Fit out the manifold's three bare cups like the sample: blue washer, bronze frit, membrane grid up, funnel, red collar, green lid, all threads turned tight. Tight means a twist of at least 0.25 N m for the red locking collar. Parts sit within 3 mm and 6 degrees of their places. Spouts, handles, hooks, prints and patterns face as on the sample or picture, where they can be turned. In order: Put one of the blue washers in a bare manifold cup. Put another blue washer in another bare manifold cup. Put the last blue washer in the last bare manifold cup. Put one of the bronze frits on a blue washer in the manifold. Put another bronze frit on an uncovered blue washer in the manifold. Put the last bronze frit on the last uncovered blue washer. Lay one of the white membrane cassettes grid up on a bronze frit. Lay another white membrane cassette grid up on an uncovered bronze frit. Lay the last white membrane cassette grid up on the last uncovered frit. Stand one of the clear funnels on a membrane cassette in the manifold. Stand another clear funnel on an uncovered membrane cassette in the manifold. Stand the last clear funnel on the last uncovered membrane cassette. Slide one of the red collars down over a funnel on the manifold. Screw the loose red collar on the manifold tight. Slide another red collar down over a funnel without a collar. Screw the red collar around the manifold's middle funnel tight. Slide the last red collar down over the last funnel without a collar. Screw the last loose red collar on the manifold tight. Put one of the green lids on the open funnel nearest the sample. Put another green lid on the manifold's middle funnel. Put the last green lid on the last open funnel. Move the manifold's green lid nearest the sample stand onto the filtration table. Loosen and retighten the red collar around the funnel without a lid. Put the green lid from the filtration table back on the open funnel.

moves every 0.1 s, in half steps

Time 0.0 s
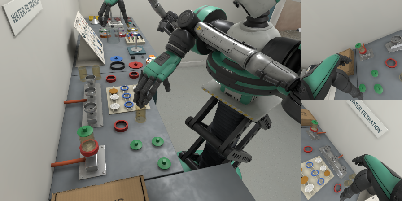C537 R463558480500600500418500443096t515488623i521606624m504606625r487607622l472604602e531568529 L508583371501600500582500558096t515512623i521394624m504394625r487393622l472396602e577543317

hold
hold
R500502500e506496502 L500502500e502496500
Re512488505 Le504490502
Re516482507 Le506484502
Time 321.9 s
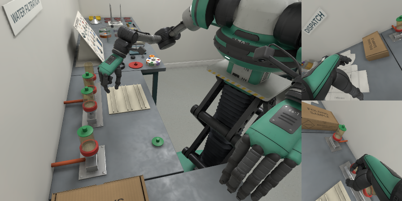C537 R468608414500600501430500428014t515526625i515567625m506543574r490540566l479539559e524582503 L551576306501600500582500558096t515512623i521394624m504394625r487393622l472396602e656532307

R584532434498486500500
R584532434498486500500
R584532434500488498500
R584534434500488498500
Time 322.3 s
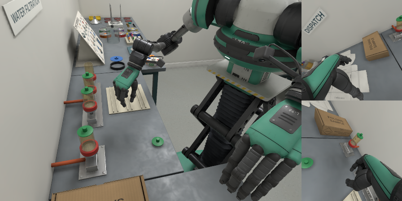C537 R486615401500600500437500422014t515526625i515567625m506543574r490540566l479539559e527588498 L551575306501600500582500558096t515512623i521394624m504394625r487393622l472396602e656532307

R584534434500486500500
R584534432500486500500
R584532432500486500500
R582532437498488500500
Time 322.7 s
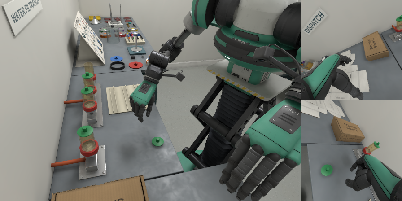C537 R503622387500600501445501417014t515526625i515567625m506543574r490540566l479539559e531594489 L551576306501600500582500558096t515512623i521394624m504394625r487393622l472396602e656532307

R576534441498488500500
R561534454500490500500
R540532467500492500500
R521524483
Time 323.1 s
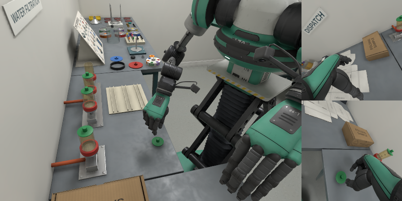C537 R514628379500600500450500413014t515526625i515567625m506543574r490540566l479539559e535599483 L551576306501600500582500558096t515512623i521394624m504394625r487393622l472396602e656532307

hold
R502502500
hold
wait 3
R498498500
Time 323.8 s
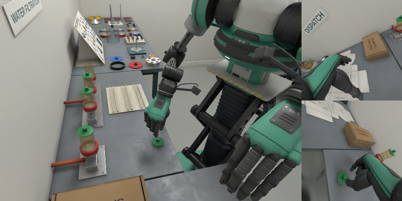C537 R515629378500600500450500413014t515526625i515567625m506543574r490540566l479539559e536599482 L551576306501600500582500558096t515512623i521394624m504394625r487393622l472396602e656532307

hold
hold
hold
R500516500500498500500
R498534500
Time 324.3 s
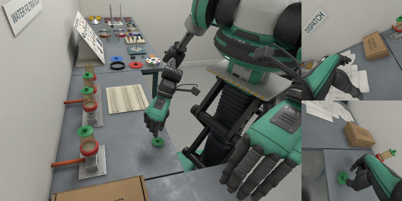C537 R515631378500600500451500413014t515526625i515567625m506543574r490540566l479539559e536599482 L551576306501600500582500558096t515512623i521394624m504394625r487393622l472396602e656532307

R498544500
R498542500
R500534500
R500526500
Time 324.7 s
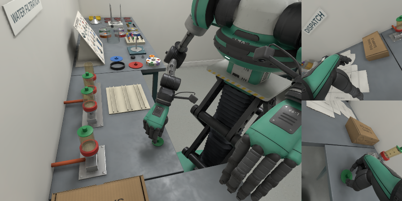C537 R514639378500600500451500413014t515526625i515567625m506543574r490540566l479539559e537600483 L551576306501600500582500558096t515512623i521394624m504394625r487393622l472396602e656532307

R500516500
R500510500
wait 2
Rt501504500
Rt501506500
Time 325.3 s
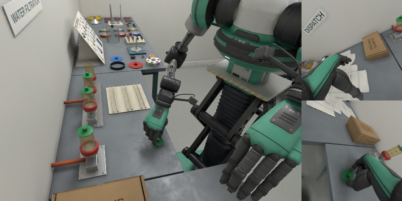C537 R514640378500600500451500413014t515526625i515567626m506543574r490540566l479539559e538600483 L551576306501600500582500558096t515512623i521394624m504394625r487393622l472396602e656532307

hold
Rt500507500
Rt500505500
Rt500506500
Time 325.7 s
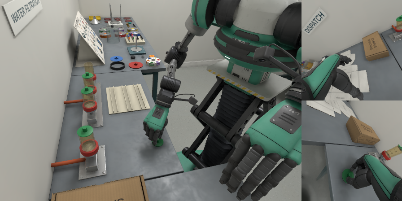C537 R514640378500600500451500413007t515533625i515567626m506543574r490540566l479539559e538600483 L551575306501600500582500558096t515512623i521394624m504394625r487393622l472396602e656532307

Rt500505498i500494499m500500499r500500499
Rt500504498m500500497r500500497l500500498
Ri501494499
Rt500502499m500500497r500500497l500500497
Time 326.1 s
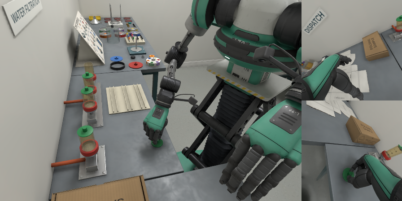C537 R514640378500600500451500413002t515537624i515563625m507543572r490540564l479539558e538600483 L551576306501600500582500558096t515512623i521394624m504394625r487393622l472396602e656532307

Ri500498500m500500497r500500497
Rr500501498l500501498
hold
hold
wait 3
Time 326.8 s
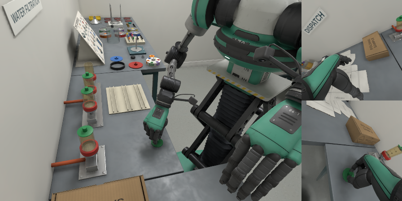C537 R514640378500600500451500413001t515537624i515563625m507544569r490541561l478540555e538600484 L551576306501600500582500558096t515512623i521394624m504394625r487393622l472396602e656532307

R500500502
R500498502
R500496502m500500499r500500499
R500488500
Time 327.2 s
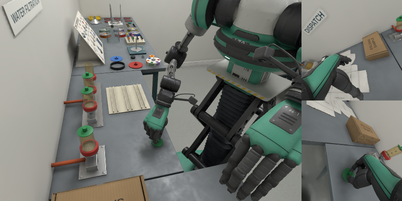C537 R514640378500600500451500413002t515537623i515563625m507544568r490541561l478540555e538600484 L551576306501600500582500558096t515512623i521394624m504394625r487393622l472396602e656532307

R498478502
R487458513500504500500t501503500
R472444528500510500500
R453440549500514500500i500497499
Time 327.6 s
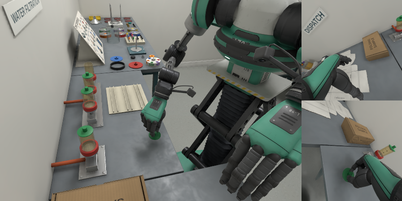C537 R511631382500600500447500415001t516537624i515563625m507544568r490541560l478540555e536599485 L551576306501600500582500558096t515512623i521394624m504394625r487393622l472396602e656532307

R438450568500516498500t500503499
R429458579500516498500
R425462581500516500500
R425464579502516500500
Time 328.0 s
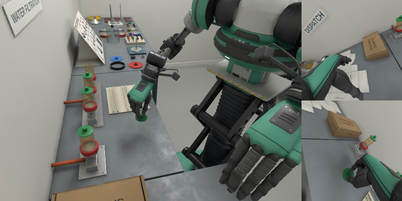C537 R496623398500600500438500422001t516537624i515563625m507544568r490541560l478540555e532592496 L551576306501600500582500558096t515512623i521394624m504394625r487393622l472396602e656532307

R425464579502516500500
R425464579500516500500
R425464581500516500500
R427466581502516500500
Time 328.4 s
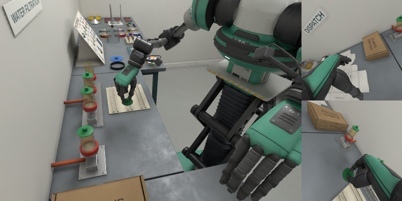C537 R480616414501600500429500429001t516537624i515563625m507544568r490541560l478540555e530584507 L551576306501600500582500558096t515512623i521394624m504394625r487393622l472396602e656532307

R427464581502516500500
R425464579500516500500
R425464579500516500500
R425466579502518500500
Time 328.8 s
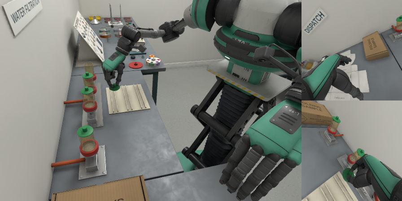C537 R465608430501600500422500438001t516537624i515563625m507544568r490541560l478540555e530577514 L551576306501600500582500558096t515512623i521394624m504394625r487393622l472396602e656532307

R425464581502518500500
R425464581500516502500
R425464581500516502500
R425464579502516500500
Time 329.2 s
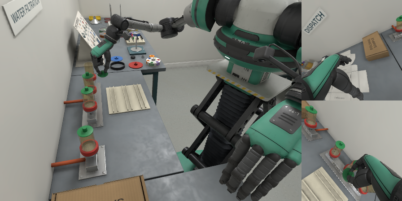C537 R449601446501600500415500447001t516537624i515563625m507544568r490541560l478540555e529572517 L551576306501600500582500558096t515512623i521394624m504394625r487393622l472396602e656532307

R425462579502516500500
R425466581500516500500
R425468581500518502500
R429478577500516500500
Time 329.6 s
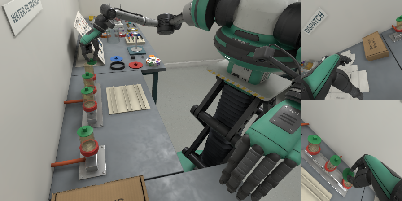C537 R434595462501600500409501458001t516537624i515563625m507544568r490541560l478540555e524568517 L551576306501600500582500558096t515512623i521394624m504394625r487393622l472396602e656532307

R436490570502514502500
R455512549502512502500
R476526528502508502500
R491522509500504500500
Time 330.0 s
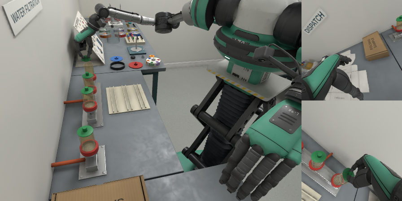C537 R425597471501600500407501464001t516537624i515563625m507544568r490541560l478540555e522566516 L551576306501600500582500558096t515512623i521394624m504394625r487393622l472396602e656532307

hold
hold
hold
hold
R506506504498500494500
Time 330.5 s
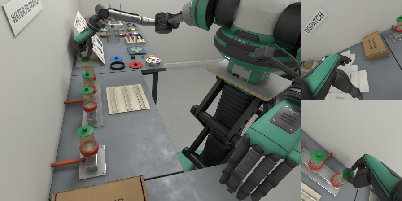C537 R425598471501600500407501464001t516537624i515563625m507544568r490541560l478540555e522566516 L551576306501600500582500558096t515512623i521394624m504394625r487393622l472396602e656532307

R510512505493500486500
R506514506491500481500
R498512504491500483500
R494510502493500488500
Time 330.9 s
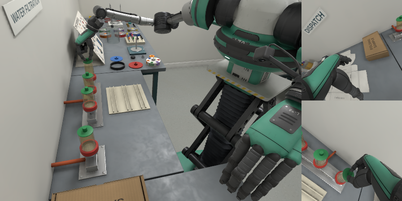C537 R427600472512599495407509464001t516537624i515563625m507544568r490541560l478540555e520565514 L551575306501600500582500558096t515512623i521394624m504394625r487393622l472396602e656532307

R496510502
R496506502500500502500
R496504502502500506500
R502504500507500514500
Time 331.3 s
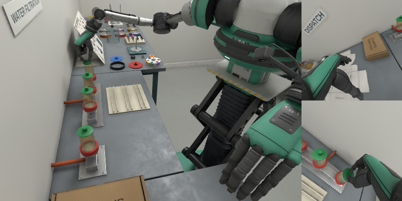C537 R426602472512599494407509464001t516537624i515562625m507544568r490541560l478540555e519566514 L551576306501600500582500558096t515512623i521394624m504394625r487393622l472396602e656532307

R508506497509500519500
R508508495509500519500
R506508496507500514500
R504506498
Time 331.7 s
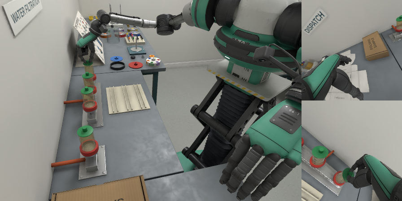C537 R427603472500600500407500464001t515537624i515562625m507544568r490541560l478540555e524568516 L551576306501600500582500558096t515512623i521394624m504394625r487393622l472396602e656532307

hold
R500500500
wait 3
R500502500
hold
hold
Rt500502500i500499500
Rt500499500i500499500
Ri500501500
Rt500498500i500502500
hold
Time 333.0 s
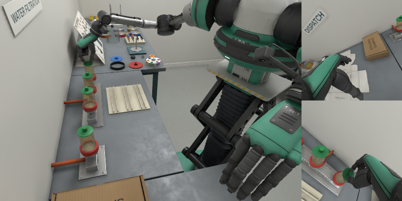C537 R427604472500600500407500464003t515536624i515564625m507544568r490541560l478540555e524569516 L551576306501600500582500558096t515512623i521394624m504394625r487393622l472396602e656532307

Ri500501500
hold
R500496498t500492500i500506500m500500501r500500501
R500486498t500482500i500515500m500500502r500500502l500500502
R504470498t500477500i500519500m500499503
R512456493500502500500t500484500m500500504r500500502
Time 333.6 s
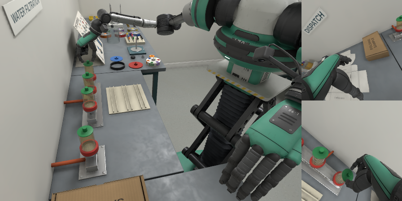C537 R427601471500600500407500464025t515520624i515577625m507543570r490541562l478540556e524568517 L551576306501600500582500558096t515512623i521394624m504394625r487393622l472396602e656532307

R529466480500504500500i500504500m499500504r500500502l500500502
R554496460500506500500t500498500
R573524449500506500500r500500502
R577536445500506500500l500499501
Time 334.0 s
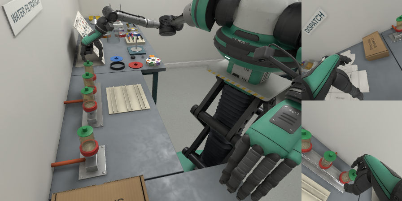C537 R437599465499600500405500468035t515512624i515581625m506543574r490541564l478540558e528571518 L551576306501600500582500558096t515512623i521394624m504394625r487393622l472396602e656532307

R577538445r500500502
R577540445500504498500r500499501l501499501
R577538445500506498500e532522502
R575538445500506498500
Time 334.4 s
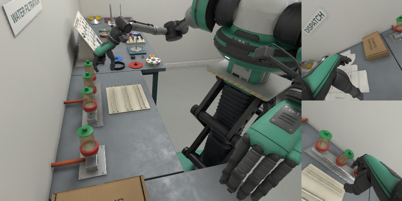C537 R452607454500600500404500471035t515512624i515581625m506543574r490540566l479539560e536577518 L551576306501600500582500558096t515512623i521394624m504394625r487393622l472396602e656532307

R573538447500504498500
R567540452500504500500
R554538462498504500500
R537534476
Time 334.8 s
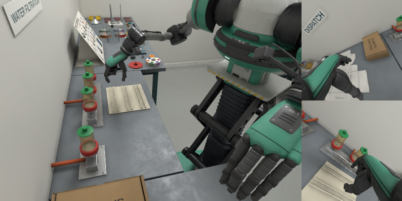C537 R466615444500600500403500474035t515512624i515581625m506543574r490540566l479539560e542581517 L551576306501600500582500558096t515512623i521394624m504394625r487393622l472396602e656532307

R519524487500502498500
hold
hold
hold
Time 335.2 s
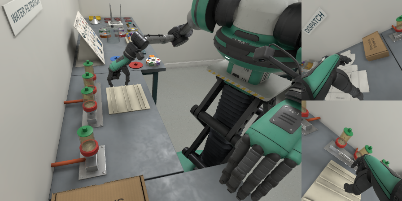C537 R468618443500600500403500475035t515512624i515581625m506543574r490540566l479539560e543583516 L551576306501600500582500558096t515512623i521394624m504394625r487393622l472396602e656532307

hold
hold
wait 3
R489488489500494500500t500506500i500494500
R478474475500486500500t500511500i500489500
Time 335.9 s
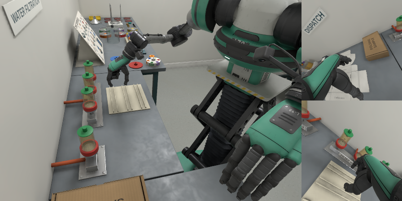C537 R467616441500600500404500473031t515515624i515578625m506543574r490540566l479539560e542582516 L551575306501600500582500558096t515512623i521394624m504394625r487393622l472396602e656532307

R463458458500478502500t500512500i500488500
R452448445500472500500t499500500i500499500
R444438435500468500500t500507499i500493499m500500499r500500499l500500499
R442434434500466500500t500499500i499499500m500500501r499500500l500500501
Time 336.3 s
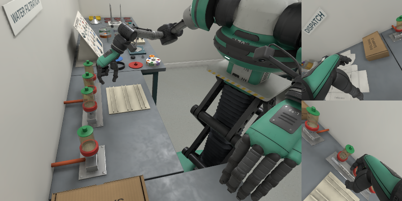C537 R457606430500600501411501454018t515523624i516569625m506543573r490540566l479539559e527579510 L551576306501600500582500558096t515512623i521394624m504394625r487393622l472396602e656532307

R441434432498464500500t500503500i499497500l500500501
R441436432498464500500t500502500i500498500m500501501l500500501
R441446432498466502500t501515497i502486497m500501498r500501498l500500498
R444460435498470502500t500502500i500498500m500501500r501500500l500500499
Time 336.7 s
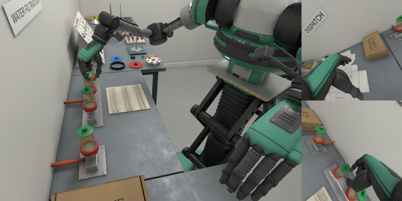C537 R446594416500600501425500434006t515531623i516562624m506544573r490540565l478539559e512575497 L551576306501600500582500558096t515512623i521394624m504394625r487393622l472396602e656532307

R459490453498476500500t501507499i501493499m500500499r500500499l500500499
R476512471498482500500t500494502i499506502m500500501r500500501l500500501
R491518489t500496501
hold
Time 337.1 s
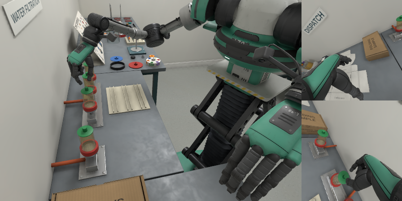C537 R441595410500600500432500427012t515528624i516566626m506544574r490540566l478539560e508574489 L551576306501600500582500558096t515512623i521394624m504394625r487393622l472396602e656532307

hold
Rl501500500
R500502498
R500512498
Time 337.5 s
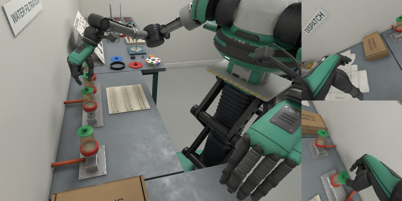C537 R441596410500600500432500427014t515527624i516567626m506544574r490540566l479539560e508575489 L551576306501600500582500558096t515512623i521394624m504394625r487393622l472396602e656532307

R500524500
R500530500
R500528500
R500522498
